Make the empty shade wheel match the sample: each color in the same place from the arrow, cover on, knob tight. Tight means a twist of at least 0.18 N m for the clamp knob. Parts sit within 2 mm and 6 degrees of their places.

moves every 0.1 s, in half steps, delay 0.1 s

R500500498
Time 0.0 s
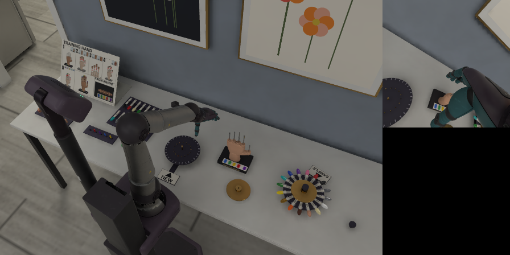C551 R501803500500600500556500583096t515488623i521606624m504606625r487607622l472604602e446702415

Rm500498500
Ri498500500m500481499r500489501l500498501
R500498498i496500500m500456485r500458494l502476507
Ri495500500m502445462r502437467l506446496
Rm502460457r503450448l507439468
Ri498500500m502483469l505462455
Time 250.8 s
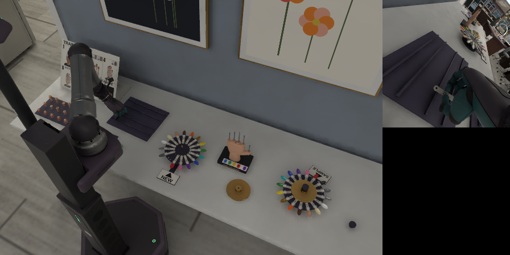C551 R383866575499600500590501456001t518535606i519557607m507544563r490542557l478542551e368735548

R514472484
R537462462500506500500
R560458439500508500500
R587460414500514500500
R603466395498516500500e549442478
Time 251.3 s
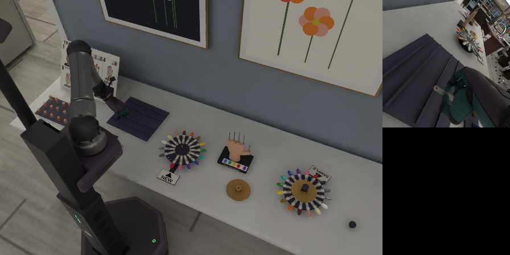C551 R388861570499600500588500453001t518535606i519557607m507545563r490542556l478542551e370728546

R617474383498518502500e551452480
R619480379498518502500
R619484377498518502500
R619488377498518500500
R619492377498518500500e559488491
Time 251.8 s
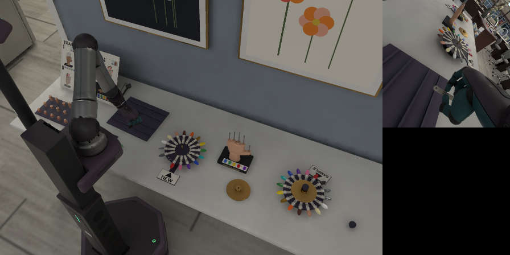C551 R410856547498600499582501443001t518535606i519557607m507545563r490542556l478542551e381718541

R619494379498518500500e559496493
R619498379498518502500e563506497
R619500377498518502500e573514499
R619504377498518502500
R617508379498518500500
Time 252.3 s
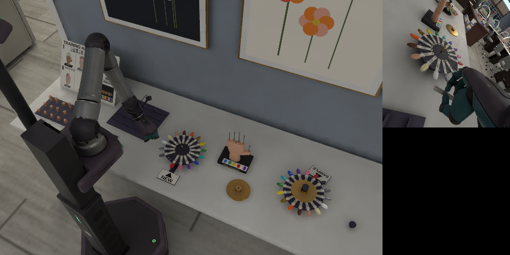C551 R435855522497600498574501433001t518535606i519557607m507545563r490542556l478542551e394717540

R610514388498516500500
R596520401498514500500
R569528428
R542534455500506500500e531552512
R517526478e511540513
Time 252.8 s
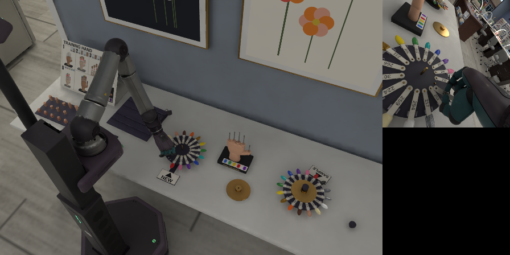C551 R457858500496600497566500425001t518535606i519557607m507545563r490542556l478542551e412724539

R507514493
hold
hold
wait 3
R498500498
hold
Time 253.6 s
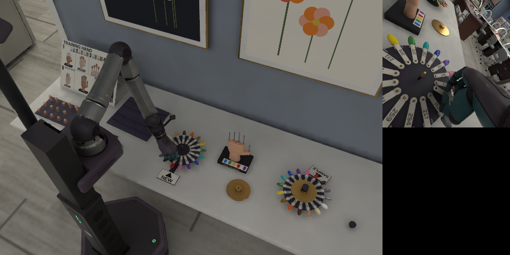C551 R459862498496600497565500424001t518535606i519557607m507545563r490542556l478542551e414729540

R498500498
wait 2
R498502498505500495500
R498502498507500489500
R498502496507500489500
R500504498
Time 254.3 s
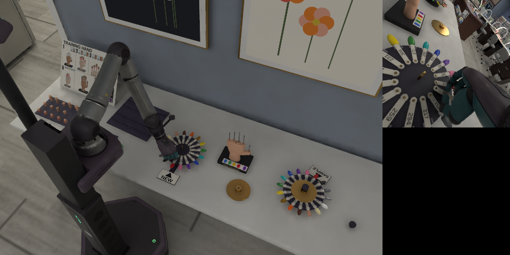C551 R459862497498600499565500424001t518535606i519557607m507545563r490542556l478542551e410732543

R500506498504500496500
R500510498
R500510498502500496500
R500510496502500496500
R500508498
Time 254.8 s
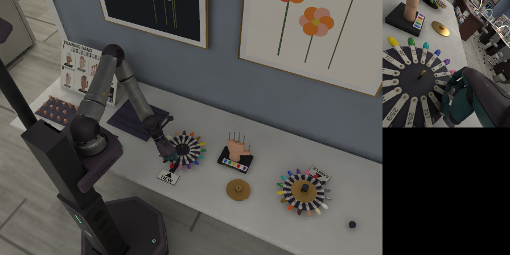C551 R459864498502600502565500424001t518535606i519557607m507545563r490542556l478542551e404737547

hold
hold
hold
Rt500503499i500498499
R500500498t500501500i500500501
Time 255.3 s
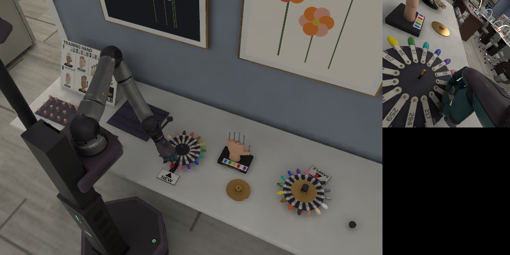C551 R459865498504600502565500424001t518535606i519557607m507545563r490542556l478542551e401740548

Rt500498500i500502500
Rt500496500i500504500
Rt500497500
hold
R500490496
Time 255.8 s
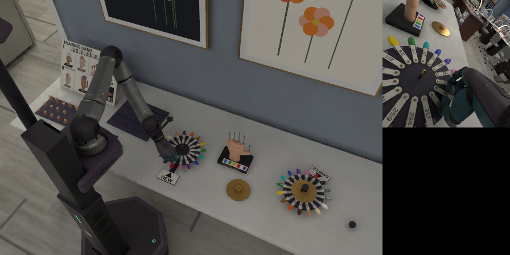C551 R459865498504600503565500424005t518532606i519560607m507545563r490542556l478542551e401740548

R502474496
R522460486500492500500i499501500m500500502r500499501l500499501
R554454472500484502500m500499506r500497503l500500503
R590458452500472502500m500498507r500499506l500499504e498550514
R620464438500464502500i500501500m500499507r500499505l501497504
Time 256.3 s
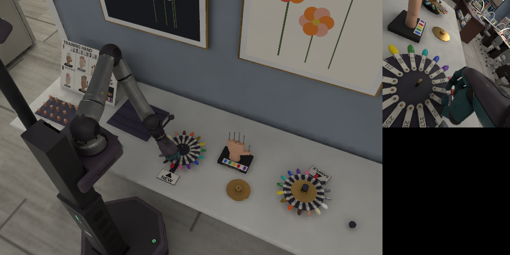C551 R464859495503600503569500428006t518532606i518561607m507544567r490540558l478542553e401737547

R639472430500458500500m499500505l501498504
R647478429498456500500m499501504r500500502
R649484429498454500500r500500502e593632477
R650490427498454500500r500500502l500500502e616612455
R650496425500454500500r500500502
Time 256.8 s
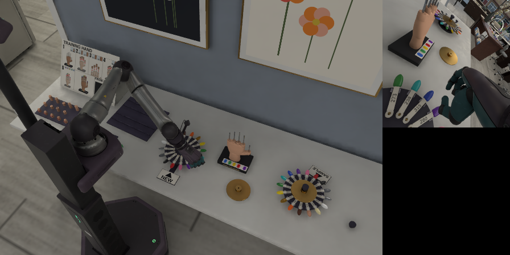C551 R492854481500600502587500451006t518532606i518562608m506543574r490540564l479539558e409761549

R650500423500454500500r500500502
R650504423500454500500
R650508425498454498500e632556389
R643514428498456498500e619548383
R633520433498458498500e605542380
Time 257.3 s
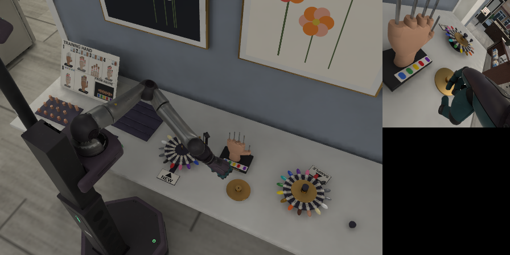C551 R523854466499600501598501482006t518532606i518562608m506543574r490540566l478539559e437776532

R605526446500468498500e581534393
R571534462500478498500
R539532480
hold
R504510498
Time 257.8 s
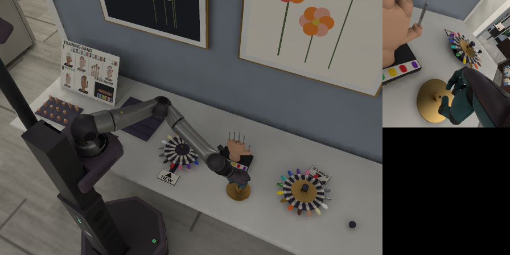C551 R541860457499600500600501501006t518532606i518562608m506543574r490540566l478539559e453783512

hold
R498500500500500498500
hold
hold
hold
Rt500497504i499504506m500500504
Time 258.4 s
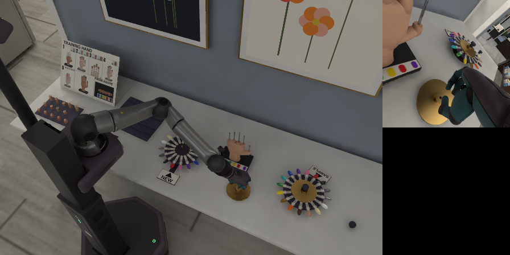C551 R542861457500600500600500501006t518532606i518562608m506543574r490540566l478539559e453784511

Rt500486514i499517515m499504521
Rt501469518i501531517m499526543
Rt499465512i503535509m499552545
Rt499473503i505521501m501552527
Rt497486499i505511498m501538507
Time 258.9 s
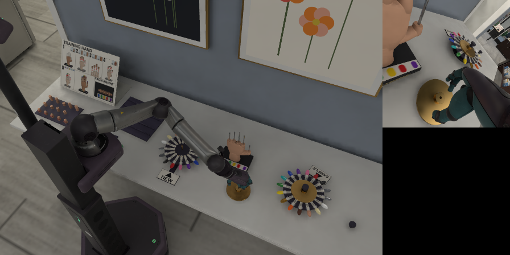C551 R542861457500600500600500501077t518498625i519600626m505579624r490540566l478539559e453784511

Rt498493499m501518500
hold
hold
hold
R496506496t500504501i500497501m500498500
R497514492t500516501i500485501m500488500
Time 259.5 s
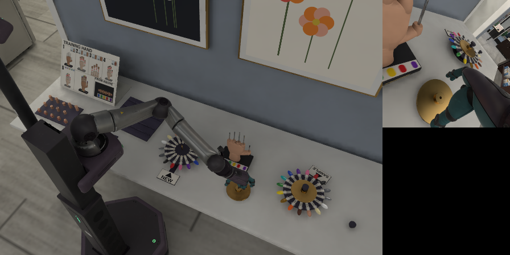C551 R542861457500600500600500501096t515488623i523606624m506606625r490540566l478539559e453784511

R497524492502498500500
R498528496t500512500i500489500m500489500
R498528498t500512500i500489500m501488500
R498524498t499515500i500488500m501488500
R498518498t500507500i500489500m500488500
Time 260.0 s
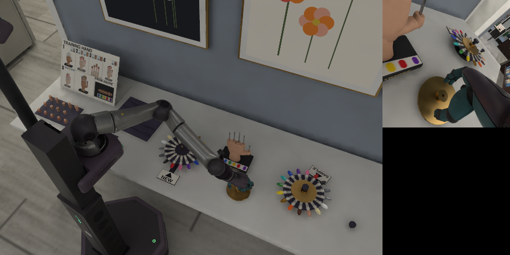C551 R541866456499600500600501502062t515509624i523585626m506588626r490540566l478539559e454786509

R498512500t500504500i500496500m500489500
Rt500502500i500496500m500495500
Rm500496500
Rt500499500i500499500
Rt500504499i500497499m500496499r500500499l501500499
Rt500500499i500499500m500499500r500501500l501500500
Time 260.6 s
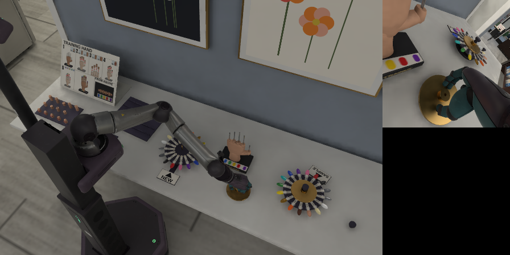C551 R541868456499600501600501502045t515516624i523576626m506575626r490540566l478539559e454788508

Rt500505500i500497500m500498500
Rt500500501i501500500m500501500r500500501l500500501
hold
R496498500t500499500
Ri500501500
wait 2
Rt500505500i500496500m500495500
hold
Rt500505500i500496500m500495500
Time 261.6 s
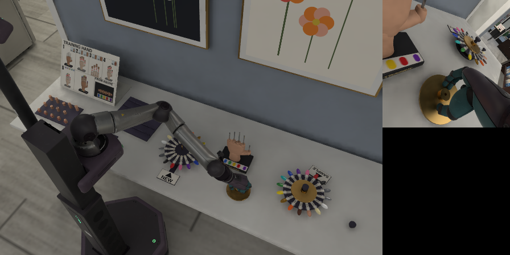C551 R541868456499600501600501502039t515520624i524574625m506574625r490540566l479539560e454788508

Rt500504500i500496500m500495500
Rt500504500i500496500m500495500
Rt500504500i500496500m500495500
Rt500504500i500496500m500495500
Rt500499500i500496500m500501500
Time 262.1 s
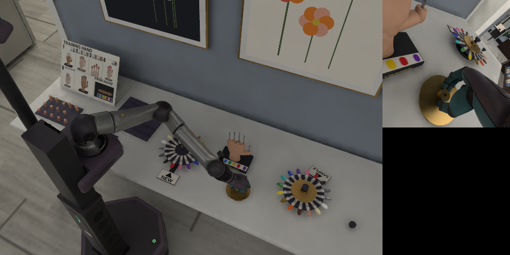C551 R541868456499600501600501502026t515526624i524567625m506566625r490540566l479539560e454788508

Ri500496501m500501500
Ri500496500
Rt500503500i500499500m500498500
R498494500t500509498i499497498m500495498r500500498l500500499
R498488500t501512497i499497498m500494498r500500497l500500497
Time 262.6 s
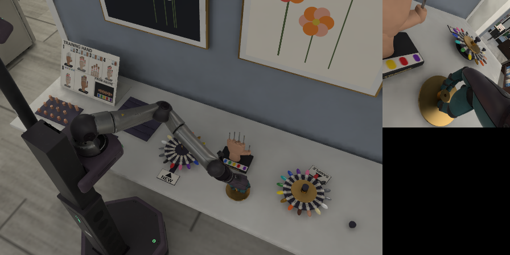C551 R541868456499600501600500502025t515525625i524563626m506566626r490540566l479539560e454788508

R498478500t501512497i499495498r500500497l501500497
R498468500t501513497i499494499m499494498r500500497e497490510
R498462500t501514496i499493498m499492497r500500497l501501498
R498460500r500500497l500500498
R498470500t501516496i499492498m500491497r500500497l500500498
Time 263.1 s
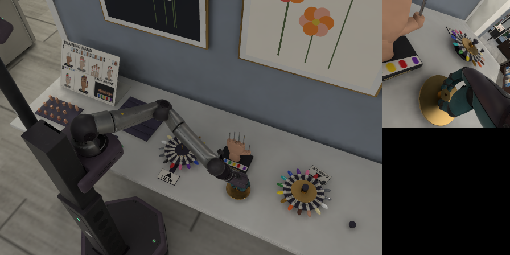C551 R541864456500600501600500502021t515528624i524563625m506565625r490540562l479540556e454786510

Rr500500497l500500498
Rl500501498
Rt501517495r500501498l500501498
Ri498492497l500501498
Rt501518495m500490496r500501498
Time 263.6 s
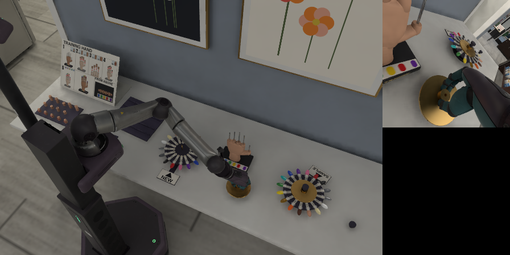C551 R541861456499600500600500502021t515528624i524562625m506565625r490541558l479541552e454784510

R496490500r499501499l500501499
R494474501t501519494i499491497r499501499
R480454512500496500500m499490496r499501499
R460436530500492500500t501520494r500502499e474474547
R431430552498486500500m499489496
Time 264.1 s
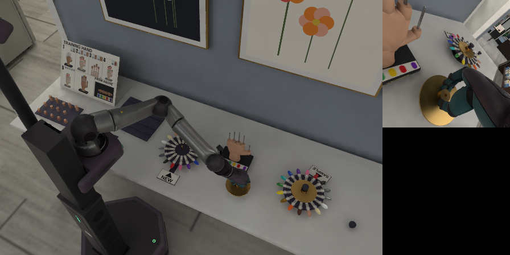C551 R540857457500600501600500503020t515528624i524562625m506565625r490542556l478542551e454782512

R405432573500482500500
R385442589500476500500t501521493i498491497m500489495e418470599
R374454596500474500500e406474598
R369466599500472500500e396482592
R367474601500472502500e389482586
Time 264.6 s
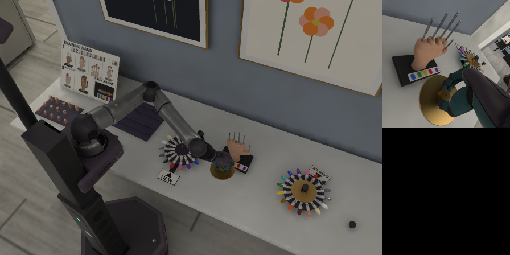C551 R520844473500600500598500518020t515528624i524562625m506565625r490543556l478542551e440776529

R365484601502472502500e384486577
R365490601502472502500e375492570
R365496601502472502500e366494563
R367502601500472502500
R374508596500474502500
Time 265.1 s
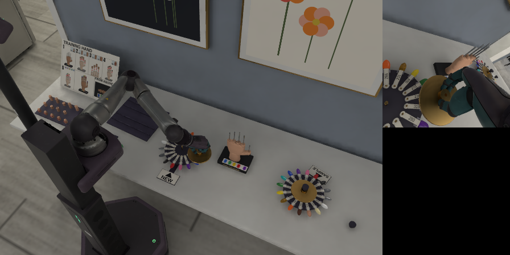C551 R492842495500600500593500537020t515529624i524562625m506565625r490543556l478542551e416774546

R385518587500476502500
R409528568500482502500e391504517
R443538542
R472536517502494500500
R491524505
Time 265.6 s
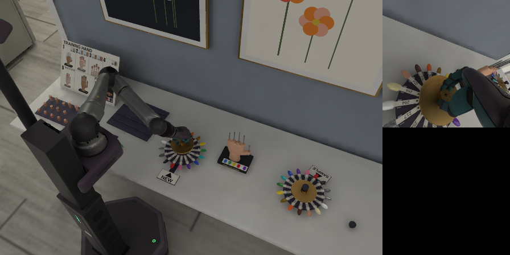C551 R473847510500600499587501549020t515529624i524562625m506565625r490543556l478542551e390773552

hold
R500502498
hold
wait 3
R502500496
hold
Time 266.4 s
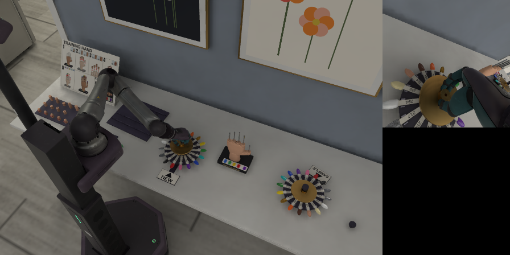C551 R472849510500600500587500550020t515529624i524562625m506565625r490543556l478542551e389775552

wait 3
R500500498
R502500500
R502502500
R500504498
R500504498
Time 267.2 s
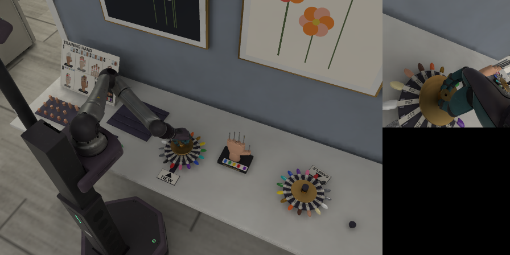C551 R473849510500600500587500550020t515529624i524562625m506565625r490543556l478542551e390775552

R500506498
R500506498
hold
hold
R500500498
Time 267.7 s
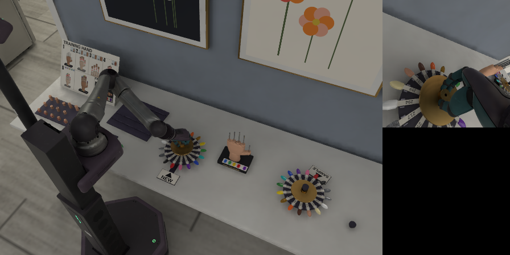C551 R473851510500600500587500550020t515529624i524562625m506565625r490543556l478542551e390776552

R500500498
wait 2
R500506498
R500514498
R500522498
R498526498
R498524498
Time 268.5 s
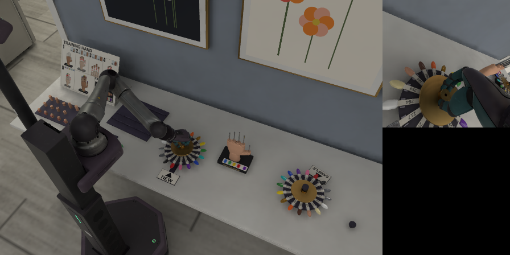C551 R473853511500600500587500550020t515529624i524562625m506565625r490543556l478542551e390777552

R500522498
R500516498
R500512496
R500508498
hold
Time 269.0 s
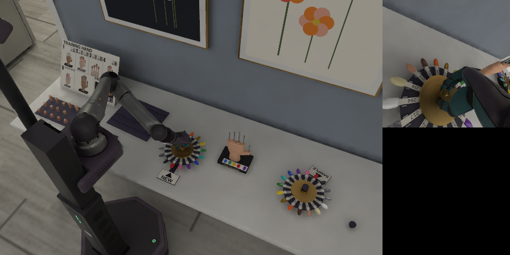C551 R473857511500600500587500550020t515529624i524562625m506565625r490543556l478542551e390780551

R500502498
hold
hold
Ri499492498
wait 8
Rt501518494i498493498m499490496
Rt500508498i499497499m500496498
Rt500499500i500501500m500501500
Rt500497500i501503500m500503500
Rt500496500i500505500m500505500
Rt500490500i500513500m500510500r500498504l500498502
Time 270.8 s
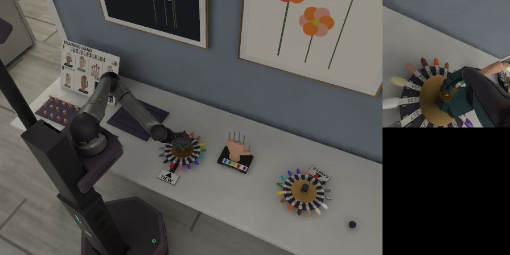C551 R473858510500600500587500550025t515526624i524564625m506567625r490543556l478542551e390780551

Rt500489500i500514500m500507500r500499503l501498503
Rt500490500i499512500r500498507l501498506
Rt500494500i499507500m500501500
R500500498t500498501r500500504
Rt500504500r500500503l500500503
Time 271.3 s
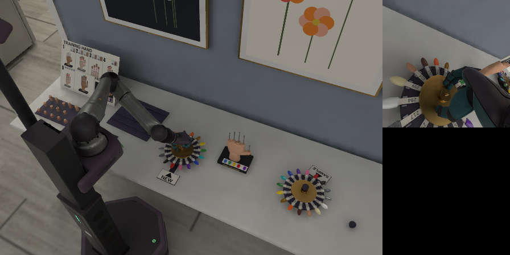C551 R473858510500600500587500550048t515514624i523579625m506575625r490541563l479539557e390780551

R500488498t501512499i500495500m500496500r500500501l500500501
R500472498t501520496i500490499m500492498r500500498l500501498
R507444493500502500500t502522495i499488498m500491497l501500497
R516420486t500493501i500500501m500504501r500500502l500500501
R544412465500506500500t499486503i501504501r500499503l500500502e550460500
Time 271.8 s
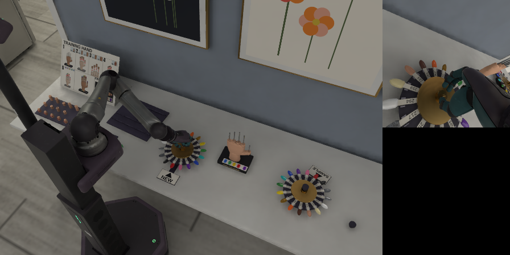C551 R473852510500600500587500549019t516535621i523570624m506567623r490541563l479539556e390778552

R577418443500512500500r500500502l500500502e590468489
R604438420500516500500r500500501l500500501e624486474
R620454407500518500500e642492460
R624472402500518500500e643496450
R627484400500520500500e636502442
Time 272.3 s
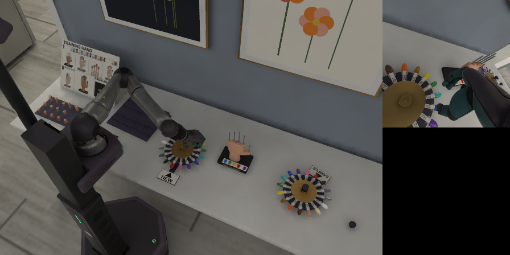C551 R491838497500600500591500541041t515519624i524575625m506575625r490540566l478539559e408772549

R618496407500518500500e620508438
R605506416500516500500
R582512435500512498500
R558518454500510498500
R531516475
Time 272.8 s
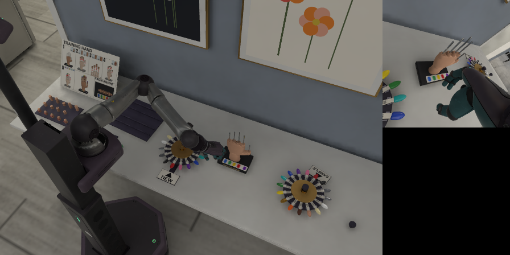C551 R513838480499600500595501531041t515519624i524575625m506575625r490541566l478539559e433772536

hold
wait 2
R498498498
hold
hold
R498498500
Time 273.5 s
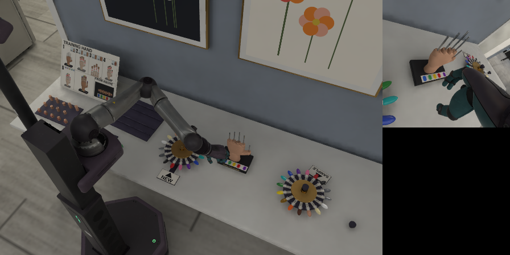C551 R516840477500600500596500529041t515519624i524575625m506575625r490541566l478539559e437773533

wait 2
B500498500
B500493500
B501484500
R500500496 B501474500
B502464500
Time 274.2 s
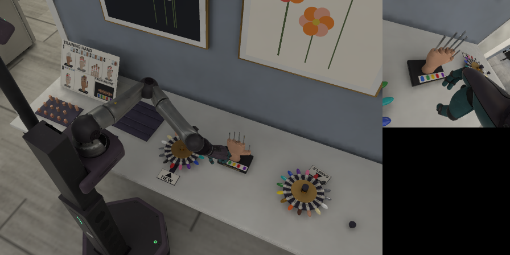C551 R519840476500600500596500529041t515519624i524575625m506575625r490541566l478539559e439773532

B502455500
B503448500
B503442500
B503436500
B503432501
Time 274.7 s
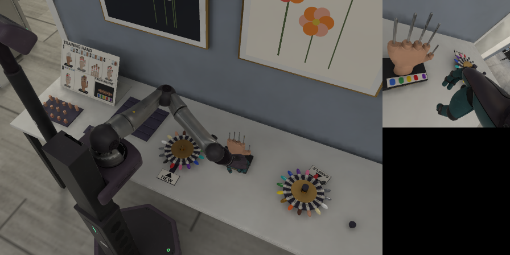C551 R541840462500600500596500529041t515519624i524575625m506575625r490541566l478539559e459773519

B504429501
B504427500
B504427500
B503428500
B503431500
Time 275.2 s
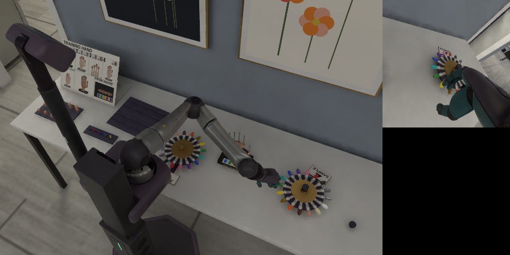C551 R573840443500600500596500529041t515519624i524575625m506575625r490541566l478539559e490773500

B503435500
B503441500
B503447500
B502454500
B502463500
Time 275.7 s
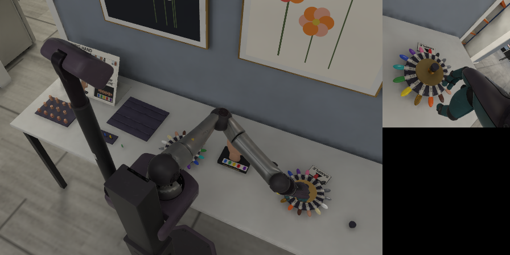C551 R600840426500600500596500529041t515519624i524575625m506575625r490541566l478539559e518773483

B501472500
B501482500
B501491500
hold
hold
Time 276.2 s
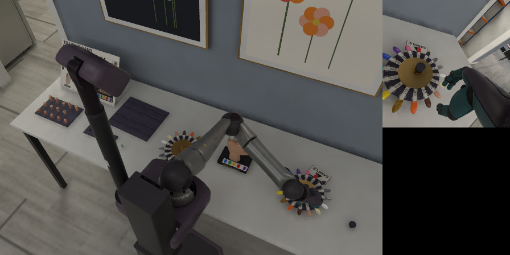C551 R609840421500600500596500529041t515519624i524575625m506575625r490541566l478539559e529773477

hold
hold
R513498495500502500500
R531496492500504500500
R560494485500508500500
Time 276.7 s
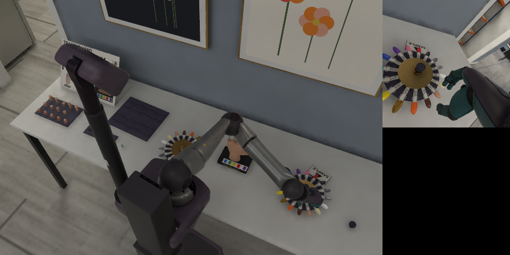C551 R609840421500600500596500529041t515519624i524575625m506575625r490541566l478539559e529773476

R587498480500510500500e547500457
R618502474500514500500e559508441
R637510468500516498500e569514424
R649518465500518498500e575516408
R653526466500520498500e575520396
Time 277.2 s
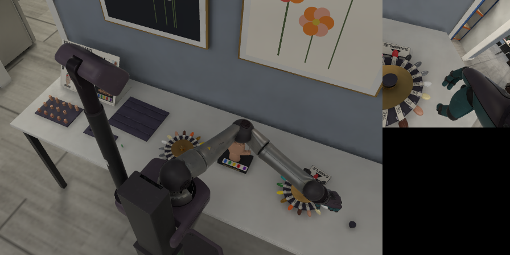C551 R628840417499600500598501522041t515519624i524575625m506575625r490541566l478539559e539773467

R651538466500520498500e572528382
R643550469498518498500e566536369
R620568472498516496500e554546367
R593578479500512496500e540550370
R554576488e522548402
